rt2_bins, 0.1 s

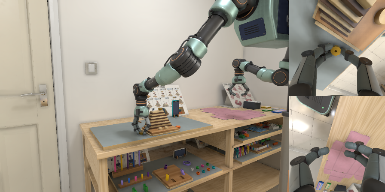R 422 -229 192, 0 0 -100, 87 50 0, 35, tips 0 -26 130, 12 26 131, -12 25 131. L 370 538 35, 0 0 -100, -79 -61 0, 18, tips 0 17 145, 12 -18 146, -12 -18 146. Base. Camera -496 835 326, 93 -34 -10, -34 -94 -2

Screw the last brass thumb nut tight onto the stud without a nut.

0 128 128 128 128 128 128 185 128 128 128 128 128 128 128 128 128 128 128 128 128 128 128 249 128 128 128 128 129 128 128 128 128 128 128 128
